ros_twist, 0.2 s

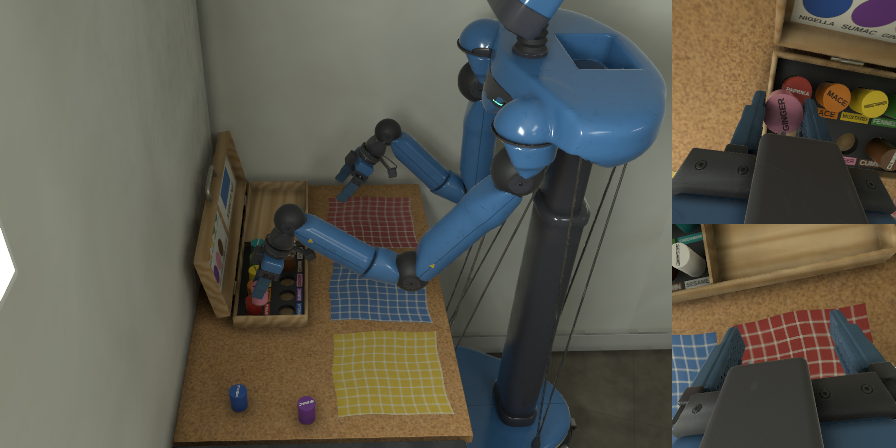R 436 -251 959, 57 0 -82, 0 -100 0, 94. L 657 160 942, 38 0 -93, -1 -100 0, 39. Base. Camera 513 1513 2154, -3 -80 -60, -100 3 1

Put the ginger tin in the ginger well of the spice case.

right_twist: {linear: {x: 0.000, y: 0.000, z: 0.000}, angular: {x: 0.00, y: 0.00, z: 0.00}}
right_gripper: {position: 0.094}
left_twist: {linear: {x: -0.089, y: -0.185, z: -0.001}, angular: {x: 0.00, y: 0.00, z: 0.00}}
left_gripper: {position: 0.035}
cmd_vel: {linear: {x: 0.000, y: 0.000}, angular: {z: 0.00}}
